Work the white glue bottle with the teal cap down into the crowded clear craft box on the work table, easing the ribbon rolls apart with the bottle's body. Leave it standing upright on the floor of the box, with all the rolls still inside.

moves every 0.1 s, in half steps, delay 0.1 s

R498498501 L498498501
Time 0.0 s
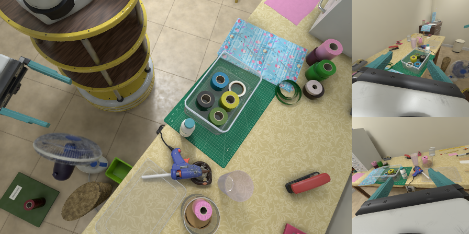C574 R435618293591530471469504405110e377516343 L571607409499528404405528509110e507528474

R504500500501502502500
R515502499502504504493
R534502495501508506500
R554506491504514511485
R574508489506520515500
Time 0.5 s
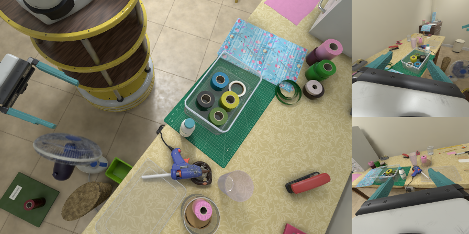C574 R442619291587535466463504407100e381514346 L571607409499528404404528509110e507528474

R589510488506526519488
R595512491507528521500
R597514498507528521493
R596516505510522522500
R597516511512512523493
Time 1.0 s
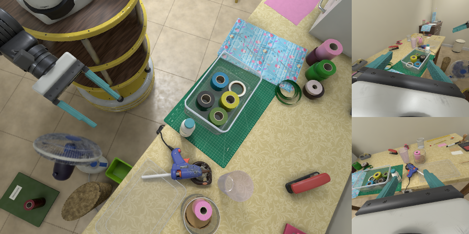C574 R469623289570553451442501419081e395509353 L571607409499528404404528509110e507528474

R583512514513506520500
R558508514510504515500
R540508515507502510500
R534508513507500508500
R535506510507500508500
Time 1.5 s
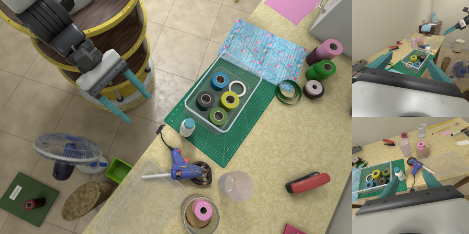C574 R485626293560566455439501420074e405509354 L571607409499528404404528509110e507528474

R542508514507502510493
R548514517508502511500
R554516520509502513500
R559524520511502517500
R567542518513502520490
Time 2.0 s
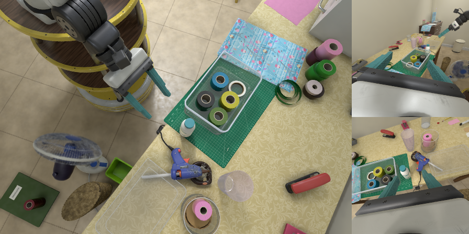C574 R500631297551576461438501421067e423510360 L571607409499528404404528509110e507528474

R567560509516504521500
R552564499515504519500e569548460
R533556493513502516500e543546449
R516538491508502511500e524534457
R507522496506500506500e512522473
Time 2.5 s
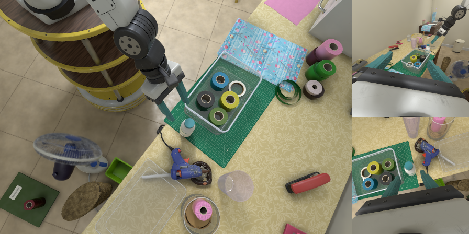C574 R512646297536588470436500423063e438521352 L571607409499528404404528509110e507528474

R502508499e506512485
hold
hold
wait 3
R495498498
hold
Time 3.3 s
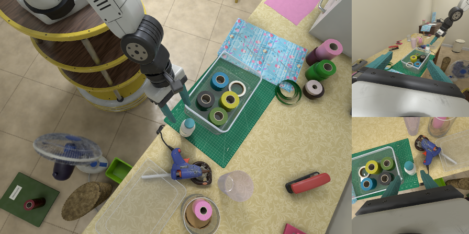C574 R513647297536589471436500423063e439522350 L571607409499528404404528509110e507528474

hold
hold
R501508497
R507520492
R515538485
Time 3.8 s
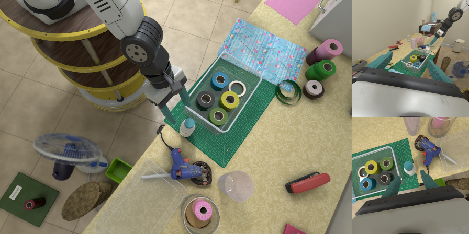C574 R513649296536589471436500423063e439522350 L571607409499528404404528509110e507528474

R521554480e537546468
R522562477e539552463
R522560477e539552467
R518548483e534546479
R513538486e529536486
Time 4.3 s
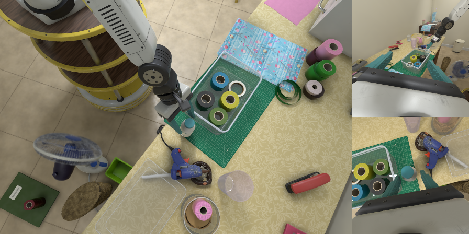C574 R520665290535589471436500423063e450535341 L571607409499528404404528509110e507528474

R509528488e522528490
R505520493e516522491
R503510496e509514495
Re505508497
hold
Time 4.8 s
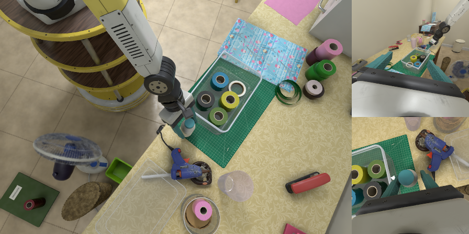C574 R522670289536589471436500423063e453540340 L571607409499528404404528509110e507528474

R496498500500502500460
R496498500500502500460
R498498501500500500460
hold
R497500499500500500460
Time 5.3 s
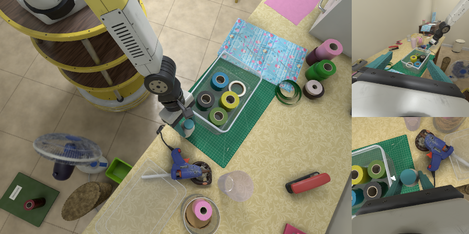C574 R522670289535589470436500423049e453540341 L571607409499528404404528509110e507528474

R498500501499500498490
R498500501499500498490
R498500501500500500490
hold
hold
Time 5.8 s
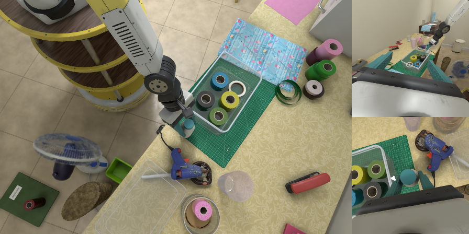C574 R522670289535589470436500423049e454540341 L571607409499528404404528509110e507528474

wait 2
R498490501
R498476501
R497450499
R497430499
R499412503
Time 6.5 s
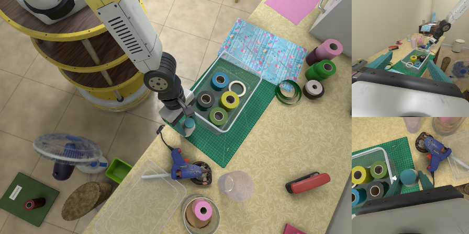C574 R521662289535589470436500423049e448534341 L571607409499528404404528509110e507528474

R506402511
R519406531502496499500
R532422551502490499500
R544450569500484500500
R553474585500480500500
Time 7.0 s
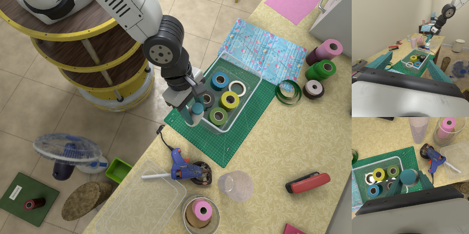C574 R526641295537589472438500421049e438525344 L571607409499528404404528509110e507528474

R556490590500480500500
R556498590500480500500
R558504589499478498500
R553510585501478497500
R544524572502484499500
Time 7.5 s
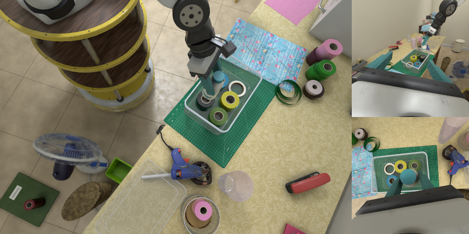C574 R543639321542589480457500410049e446526351 L571607409499528404404528509110e507528474

R531540553500492500500
R517552532
R506556515
R500544504
R498528501500498500500
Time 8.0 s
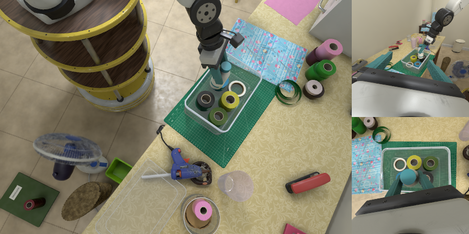C574 R550650331543589482462500408049e455531355 L571607409499528404404528509110e507528474

hold
R496502500
R496498500
hold
hold
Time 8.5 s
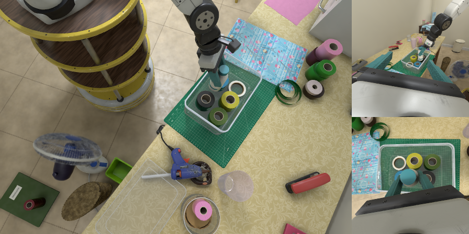C574 R550654332543589483463500407049e457533355 L571607409499528404404528509110e507528474

R498502501
R498506501
R497508499
R497508499
R497510499
R497508499
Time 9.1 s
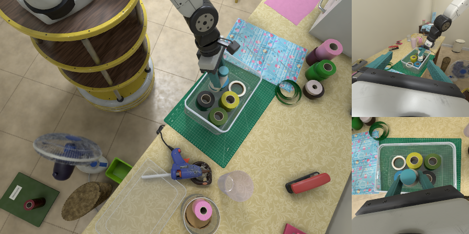C574 R550657332543589483463500407049e459534355 L571607409499528404404528509110e507528474

R495504496
R492502493
R491500491
R490498490
R491500491
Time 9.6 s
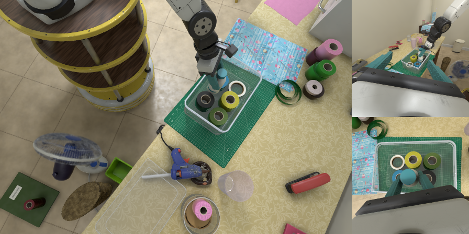C574 R549658330543589483463500407049e459535354 L571607409499528404404528509110e507528474

R493502492
R495506496
R497508499
R496508502
R496508502
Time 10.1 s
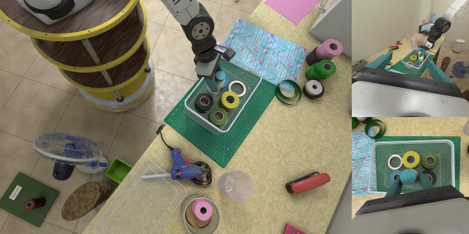C574 R548660329543589483463500407049e459536354 L571607409499528404404528509110e507528474

R498510501
R499510503
R499508503
R499508503
R499508503
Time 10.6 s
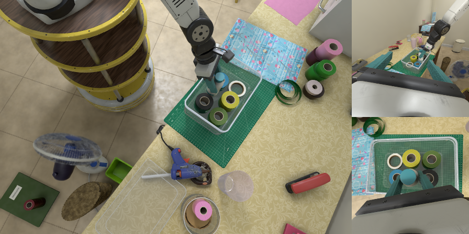C574 R548663329543589483462500407049e462537355 L571607409499528404404528509110e507528474

R499508503
R499508503
R499508503
R499510503
R498510501
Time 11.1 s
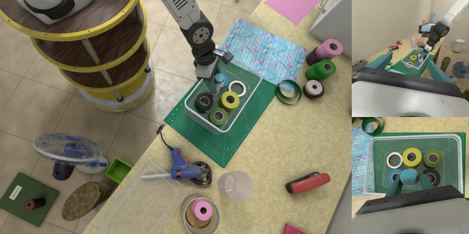C574 R549666330543589483462500407049e464539356 L571607409499528404404528509110e507528474

R498508501
R497508499
R497510499
R496510500
R497498499
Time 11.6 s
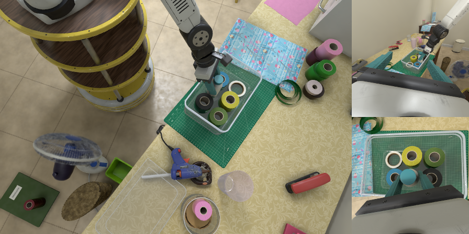C574 R549669330543589483463500407049e465540357 L571607409499528404404528509110e507528474

R496498500
R497498499
hold
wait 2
R496498502500500500521
hold
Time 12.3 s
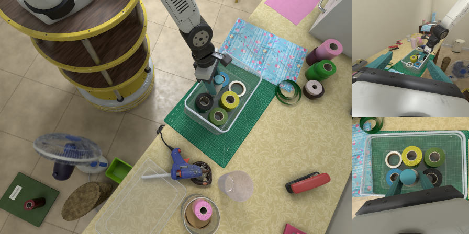C574 R549669330543589483463500407049e465540357 L571607409499528404404528509110e507528474

hold
hold
hold
R496494500
R492486502
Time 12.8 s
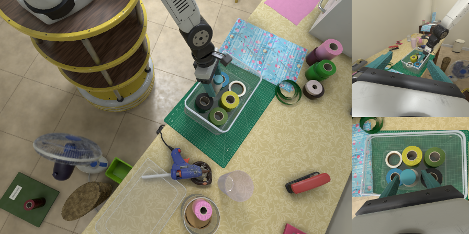C574 R549669330542589483463500407070e465540357 L571607409499528404404528509110e507528474

R482470505
R475454509
R468436513
R460422515
R457416517
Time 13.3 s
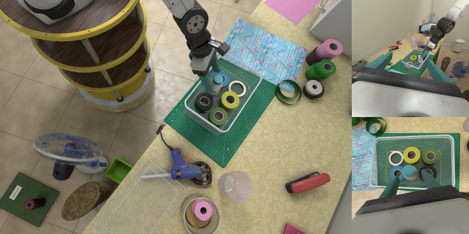C574 R542654333543589482463500407070e454529358 L571607409499528404404528509110e507528474

R456414515
R460422515
R466434514
R473452510
R482470505
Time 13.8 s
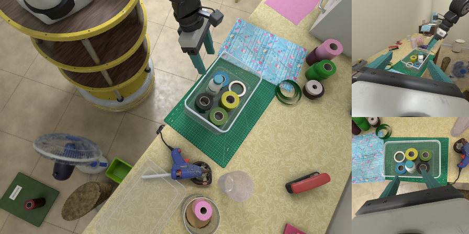C574 R533635337543589482462500407070e438517359 L571607409499528404404528509110e507528474

R490484503
hold
hold
R497498499
hold
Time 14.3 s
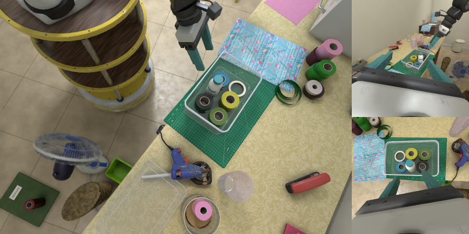C574 R532633337542589483463500407070e436516359 L571607409499528404404528509110e507528474

hold
hold
hold
hold
hold
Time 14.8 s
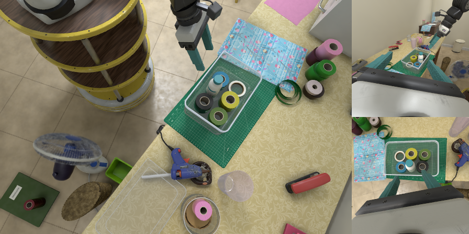C574 R532633337542589483463500407070e436516359 L571607409499528404404528509110e507528474

done
